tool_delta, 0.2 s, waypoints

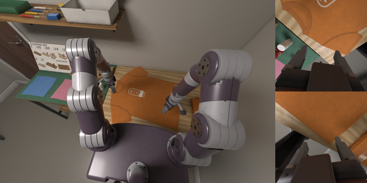R 221 670 278, -1 100 -1, 83 1 56, 80. L -207 677 461, 0 100 0, 47 0 -88, 80. Base. Camera 1688, 0 85 53, 100 0 0

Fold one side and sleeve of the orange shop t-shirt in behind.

R489522529499501485500 L497494529500500518500 B500500500
